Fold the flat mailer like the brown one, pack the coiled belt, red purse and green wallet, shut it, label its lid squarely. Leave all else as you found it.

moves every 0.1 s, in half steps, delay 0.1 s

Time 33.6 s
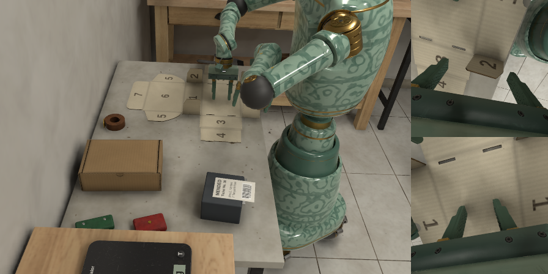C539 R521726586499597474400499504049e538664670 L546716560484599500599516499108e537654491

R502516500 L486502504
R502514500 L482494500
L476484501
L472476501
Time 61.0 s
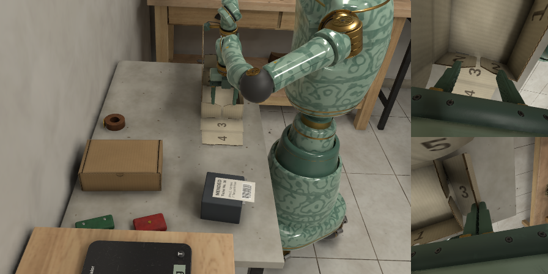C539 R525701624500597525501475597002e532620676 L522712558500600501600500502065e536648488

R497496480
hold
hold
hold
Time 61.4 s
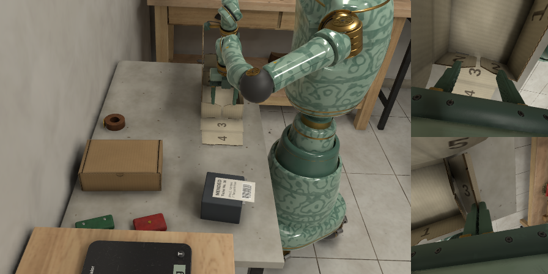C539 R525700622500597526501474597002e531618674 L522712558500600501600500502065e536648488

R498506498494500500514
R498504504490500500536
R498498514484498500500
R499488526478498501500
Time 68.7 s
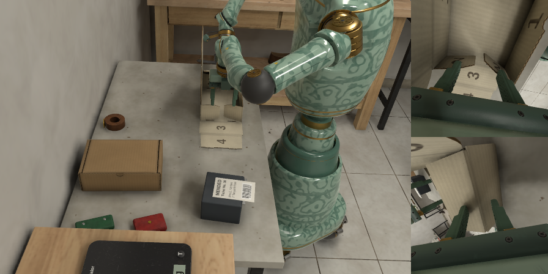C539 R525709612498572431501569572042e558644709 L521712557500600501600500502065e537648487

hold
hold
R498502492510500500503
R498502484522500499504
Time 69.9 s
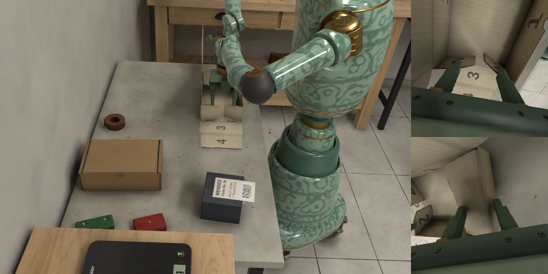C539 R522715606482596478501523597043e535635684 L521712557500600501600500502065e537648487

R480528507519506530500 L498522494
R482528506521504529490
R484522510523504529500
R482520510521502527490
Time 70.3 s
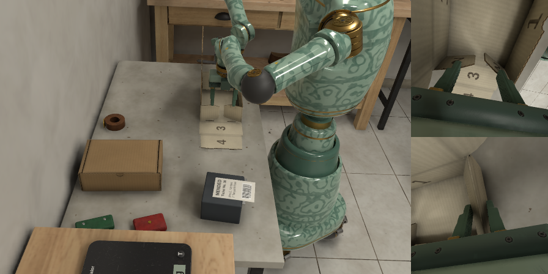C539 R519719607459591494501507600024e531639674 L521712556500600500600500502065e537648487

R482518512513502522500
R484518512504502516500
R488518512502502510500e510532510
R494518512502502504492e512532516
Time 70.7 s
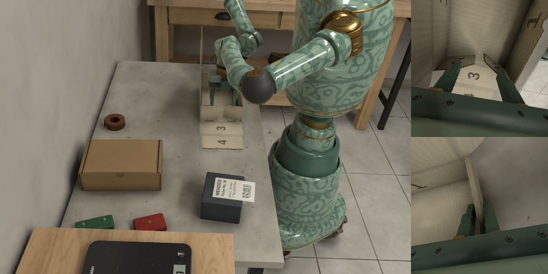C539 R516721609445584500501501600016e531644671 L521712556500600501600500503066e537648487

Re510524514
R496514508e508522512
R496516508e510524512
R496520508502502496497e510524510
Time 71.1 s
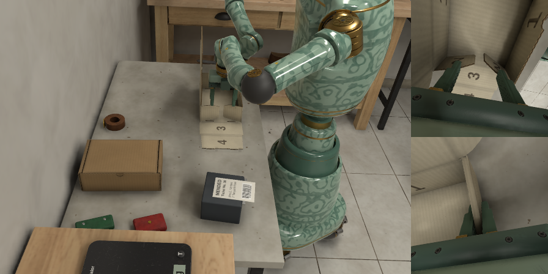C539 R516722609444583500501501600010e533648674 L521712556500600501600500503066e537648487

R496528508
R496536508
R498538508
R498538508
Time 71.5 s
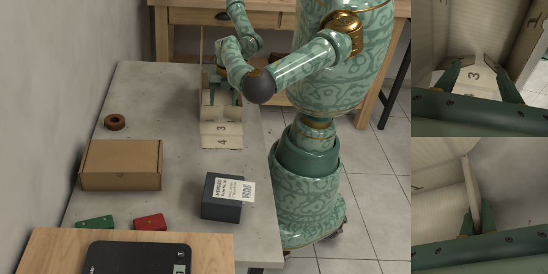C539 R516723609443582500501500600009e534650674 L521712556500600501600500503066e537648487

hold
R498536508500504494503
hold
R496528506
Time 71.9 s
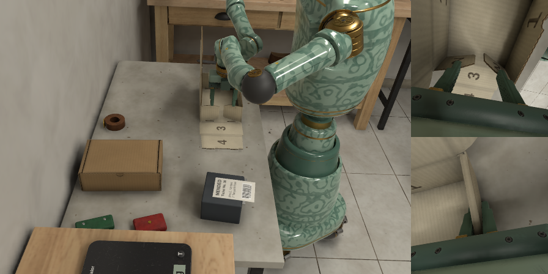C539 R516724609445584500501500600012e534650674 L521712556500600501600500503065e537648487

hold
R494524506502502504500
hold
hold
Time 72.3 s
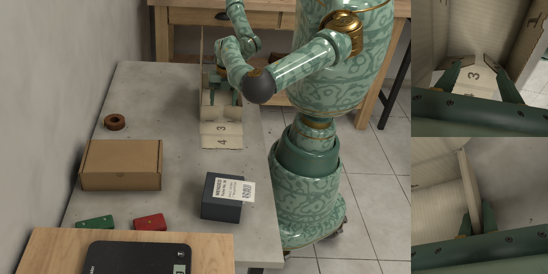C539 R516725609447585500501500600012e534650675 L521712556500600501600500503065e537648487

R490506504502498506500
R486492502502496506496
R482492502
R482500500500498504500
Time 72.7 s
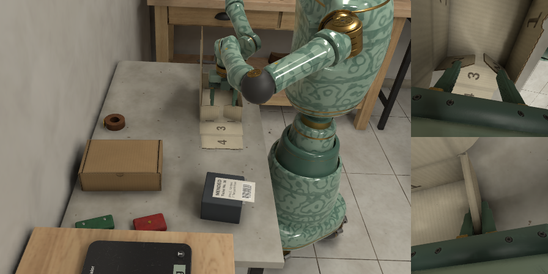C539 R515723609446584500499500600009e533649675 L521712556500600501600500503066e537648487

R486502500500500502497
R492506502 L502522496
R494512504
R496522504
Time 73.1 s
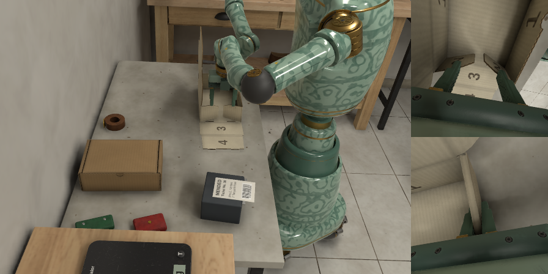C539 R514723609445584499498500600009e534649675 L521712556500600501600500503066e537648487

R496530504
R496536504e502518494
R496536504500502500506e502516492
R496536504500504500510
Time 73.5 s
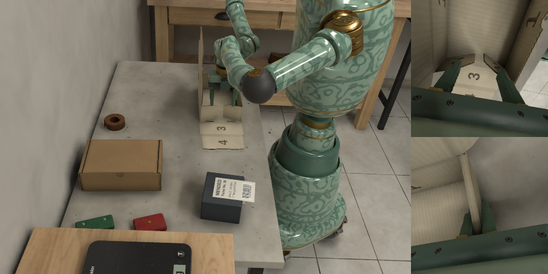C539 R514724609445583499498500600009e533649675 L521712556500600501600500503066e537648487

R496534504500504500503 L502522496498502500500
hold
hold
hold
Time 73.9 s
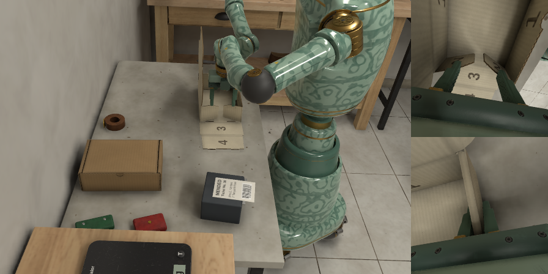C539 R514725608447585497497502600013e534649675 L521712556500600500600500503066e537648487

hold
R494520508506500506500
R496514508506498506500
R496506506504498506500
R496498504502500506493
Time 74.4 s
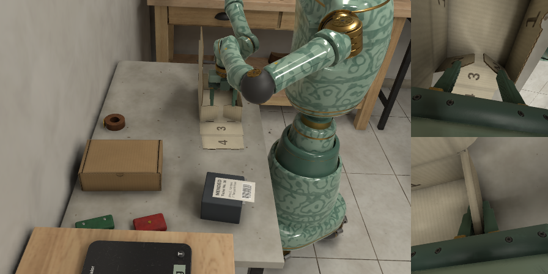C539 R514724608447585497495500600013e533648675 L521712556500600500600500503066e537648487

R498498502502500506487
R498500500500500504500
hold
hold
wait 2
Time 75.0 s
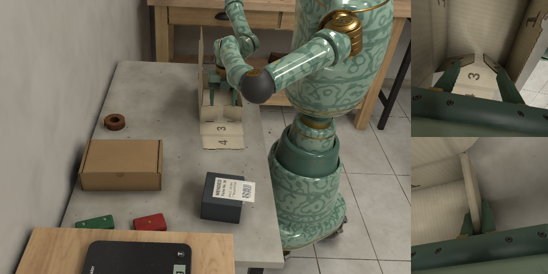C539 R514724609446584498496500600009e533649675 L521712556501600500600499503066e537648487

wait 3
R498508502500500504504
R496514504502500506507
R496522506
R496528508502500506500
R496530510
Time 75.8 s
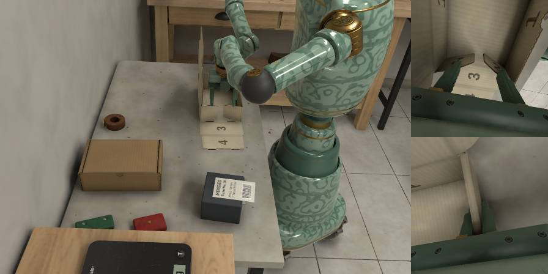C539 R514724609445584499496499600010e534649675 L521712556500600500600500503066e537648487

R496530510504498506510
hold
R494528508
R494528508
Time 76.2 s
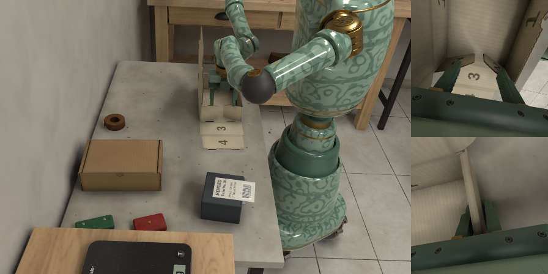C539 R514725609446584500496498600020e534649675 L521712556500600501600500503066e537648487

hold
R494526508500500508490
hold
hold
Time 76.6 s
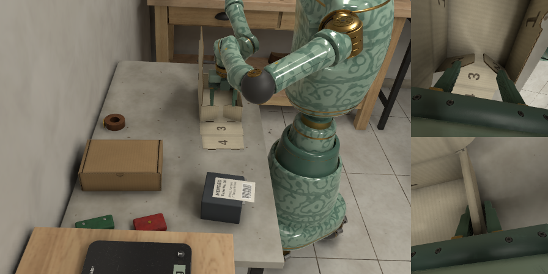C539 R514725609447585500496498600010e534649675 L521712556500600501600500503066e537648487

hold
hold
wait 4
R494522504500500510496 L500520504
R494516502500500508500 L500516510
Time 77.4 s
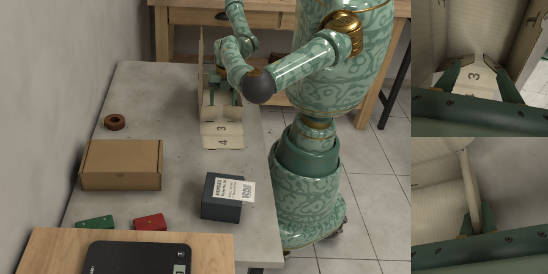C539 R514725609447585499496499600010e534649675 L521712557500600500600500503066e537648488

L500506510
L502494504500500500462
L505474476500494502500
L509460448502486502460
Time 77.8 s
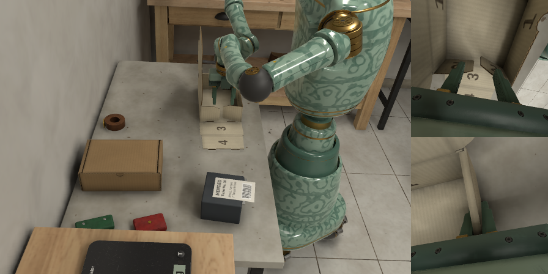C539 R514725609447585499496499600009e534649675 L522709555500600499600500504029e537646486

L516466436502466500480
L520480435500448500487
L519494442498442500500
L515506446498438500500
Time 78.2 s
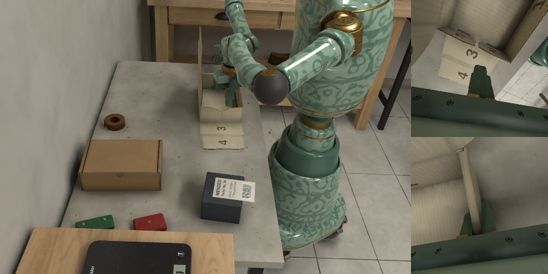C539 R514725609447585499496499600009e534649675 L526704541499600500593501538000e546640473

L507516446496438502500
L499522446494438502500
L495524446492440502500
L493526446492440504500
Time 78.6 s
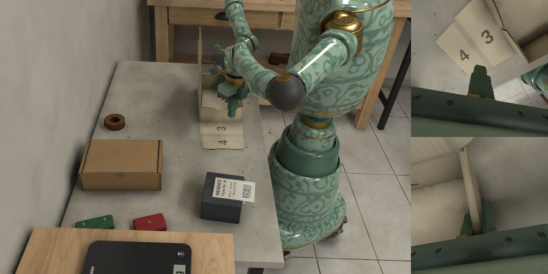C539 R514725609447585499496499600009e534649675 L527708529499600496565504576000e554639466

L493528444492438504500
L495528444492438504500
L495526444492438504500
L493526448494442504500
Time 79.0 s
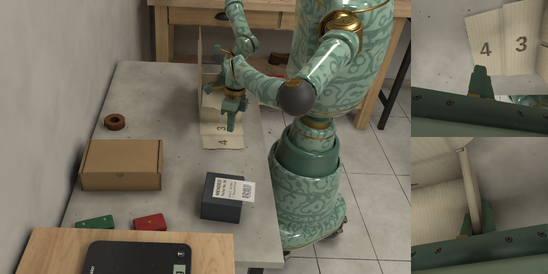C539 R514725609448585499496499600009e534649675 L526714517499599489522511597000e560640462

L495522456494452502500
L497516468494464502500
L498508484498480502500
hold
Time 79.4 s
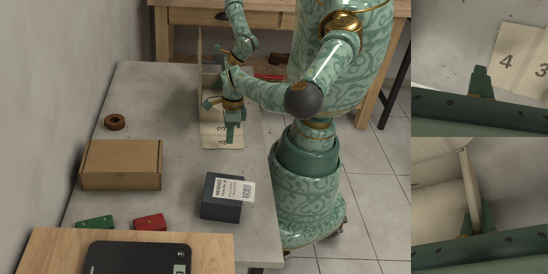C539 R514725609448585499496499600009e534649675 L525718509501599486494514599000e563640460

hold
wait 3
R496516504500500510500 L498500502
hold
hold
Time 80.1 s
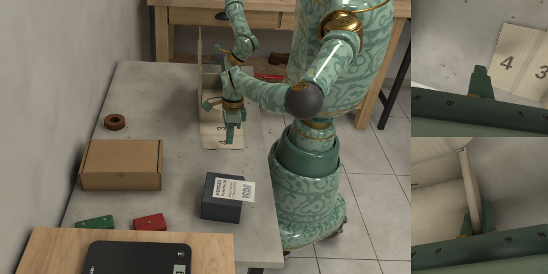C539 R514725609448585499496499600009e534649675 L525718509501599486494514599000e562640460

hold
L498518502
L498536504
L498542502
L500540502
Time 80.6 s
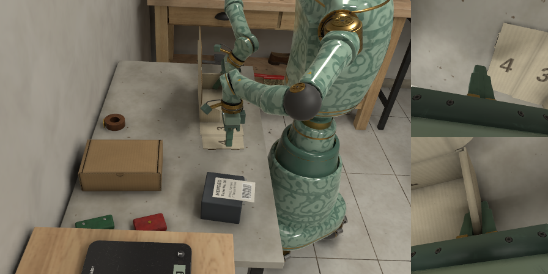C539 R514725609448585499496499600009e534649675 L525723510501599486494514599000e561643462

L500530506
L500518508
L498510512
L498502516
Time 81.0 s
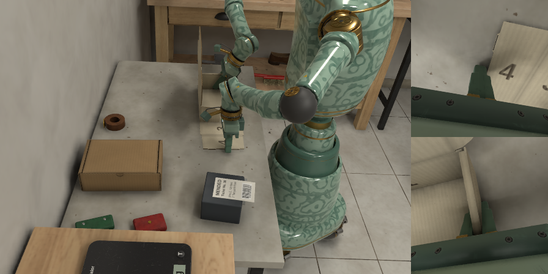C539 R514725609448585499496499600009e534649675 L525728511501599486494514599000e560645463

L498500514
L498496508
L498490508
L500482508
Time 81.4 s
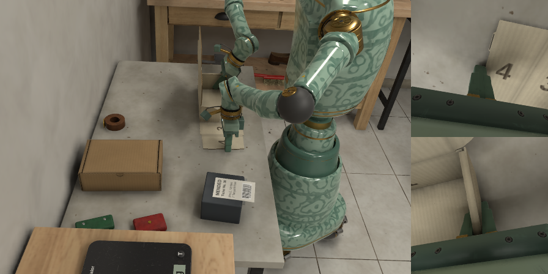C539 R514725609448585499496499600009e534649675 L525728512501599486494514599000e559645464

L500476508508500500500
L500472512520500499500
L501468520536500501500
L501466528550500501500
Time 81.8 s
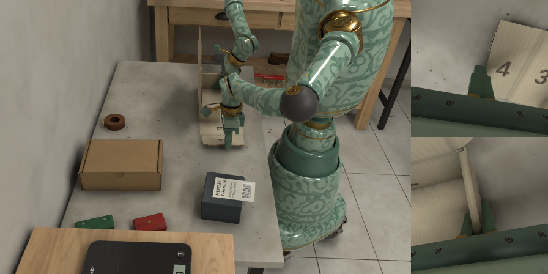C539 R514725609448585499496499600009e534649675 L525723513500600495494505600000e564642460

L501472536564500500500
L501478540572500502500
L499490542566500502500
L495502538554500503500
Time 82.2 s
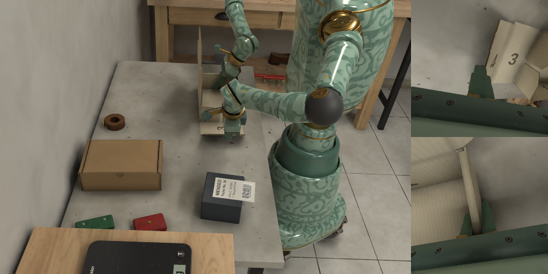C539 R514725609448585499496499600009e534649675 L525717519498592540495460591000e577640454

L495518532542500503500
L497534526528498503500
L499536524514498502500
R494516500 L501532528
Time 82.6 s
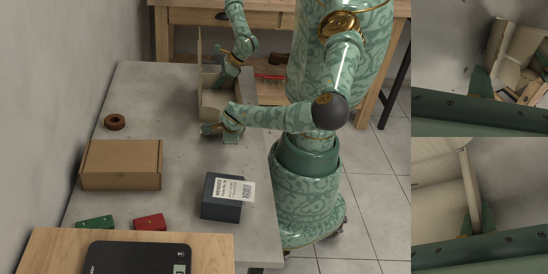C539 R514725609448585499496499600009e534649675 L524722523495578562496437578000e578644454

L501522530
L503510530
L501494532
L498468516500500500510
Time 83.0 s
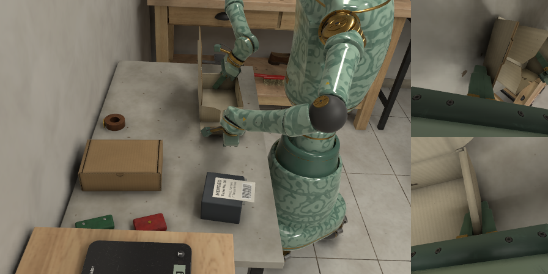C539 R514725609448585499496499600009e534649675 L524723527496577563495437577000e576645455

L501460520500500500507
L499462526500500500510
L499466530498502500500
L499470534496502500532
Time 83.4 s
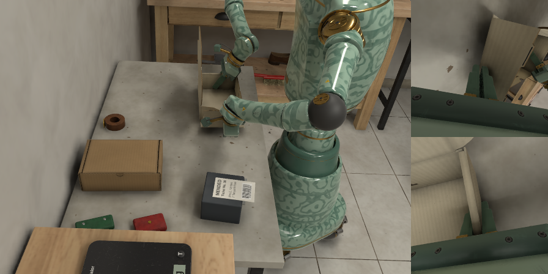C539 R514725609448585499496499600009e534649675 L524715532496577563495436577017e575643455

L497476542492500500500e470494511
L497482550490500498514
L497490554486500498500
L497498554482500498503
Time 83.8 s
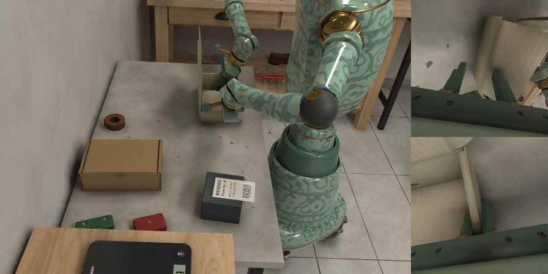C539 R514725609448585499496499600009e534649675 L523710542497581559495441581049e567643458

L497502550478500499500
L497502540476500501500
L497500524486500500500
hold
